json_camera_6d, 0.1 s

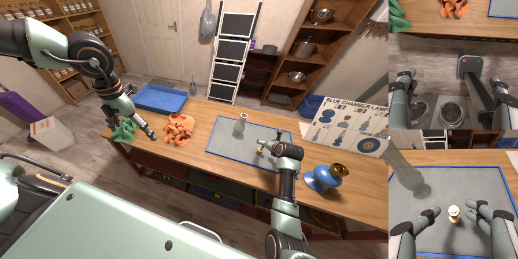R 408 74 732, 18 -6 98, 97 19 -17, 44, tips 0 -31 145, 12 30 146, -12 30 146. L -206 6 435, 0 65 76, 94 25 -22, 126, tips 0 75 145, 12 -74 147, -12 -74 147. Base. Camera 738, 0 -65 -76
{"right": {"position": [0.408, 0.074, 0.732], "rotation": [0.178, -0.980, -0.091, 0.968, 0.191, -0.165], "gripper": 0.044, "thumb": [0.000, -0.031, 0.145], "index": [0.012, 0.030, 0.146], "middle": [-0.012, 0.030, 0.146]}, "left": {"position": [-0.206, 0.006, 0.435], "rotation": [0.330, -0.715, 0.617, 0.944, 0.249, -0.216], "gripper": 0.126, "thumb": [0.000, 0.075, 0.145], "index": [0.012, -0.074, 0.147], "middle": [-0.012, -0.074, 0.147]}, "base": [0.000, 0.000, 0.000]}

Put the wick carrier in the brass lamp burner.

{"right": {"position": [0.409, 0.079, 0.740], "rotation": [0.178, -0.980, -0.092, 0.967, 0.191, -0.166], "gripper": 0.036, "thumb": [0.000, -0.027, 0.145], "index": [0.012, 0.025, 0.146], "middle": [-0.012, 0.026, 0.146]}, "left": {"position": [-0.206, 0.006, 0.435], "rotation": [0.330, -0.714, 0.617, 0.944, 0.250, -0.216], "gripper": 0.126, "thumb": [0.000, 0.075, 0.145], "index": [0.012, -0.074, 0.147], "middle": [-0.012, -0.074, 0.147]}, "base": [0.000, 0.000, 0.000]}
